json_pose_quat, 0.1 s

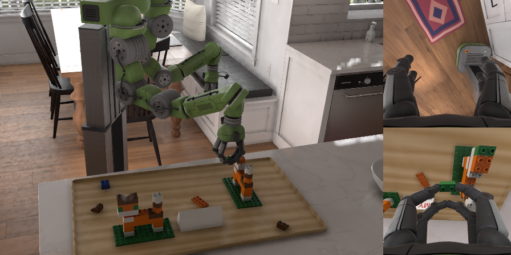R 507 -379 166, -2 0 -100, 87 50 -2, 24, tips 18 -19 145, 18 21 146, -18 4 140, -18 -5 140. L 316 397 72, 0 0 -100, 0 -100 0, 126, tips 18 74 147, 18 -74 147, -18 -74 147, -18 74 147. Base. Camera 625 -1721 982, -17 87 -46, 98 20 3
{"right": {"position": [0.507, -0.379, 0.166], "rotation": [0.006, -0.500, -0.866, 0.006], "gripper": 0.024, "thumb": [0.018, -0.019, 0.145], "index": [0.018, 0.021, 0.146], "middle": [-0.018, 0.004, 0.140], "ring": [-0.018, -0.005, 0.140]}, "left": {"position": [0.316, 0.397, 0.072], "rotation": [0.000, -1.000, 0.000, 0.001], "gripper": 0.126, "thumb": [0.018, 0.074, 0.147], "index": [0.018, -0.074, 0.147], "middle": [-0.018, -0.074, 0.147], "ring": [-0.018, 0.074, 0.147]}, "base": [0.000, 0.000, 0.000]}

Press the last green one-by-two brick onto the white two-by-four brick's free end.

{"right": {"position": [0.543, -0.351, 0.170], "rotation": [0.003, -0.522, -0.853, 0.003], "gripper": 0.010, "thumb": [0.018, 0.016, 0.126], "index": [0.018, -0.027, 0.115], "middle": [-0.018, -0.024, 0.120], "ring": [-0.018, 0.024, 0.120]}, "left": {"position": [0.317, 0.397, 0.072], "rotation": [0.000, -1.000, 0.000, 0.000]}}
